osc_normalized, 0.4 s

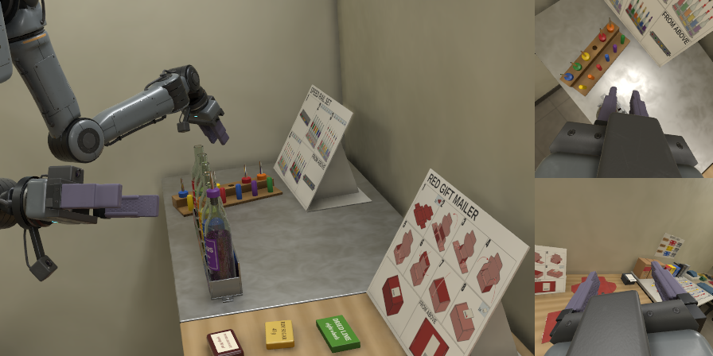R 460 -365 464, 99 -13 3, -13 -87 47, 94. L 330 700 242, 25 45 -86, 87 -50 0, 26. Base. Camera 786 -1239 788, -16 93 -32, 99 14 -9

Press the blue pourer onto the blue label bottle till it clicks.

[0.000, 0.000, 0.000, 0.000, 0.000, 0.000, -1.00, -0.366, 0.423, -0.166, -0.001, 0.007, 0.215, 0.44, 0.000, 0.000, 0.000]
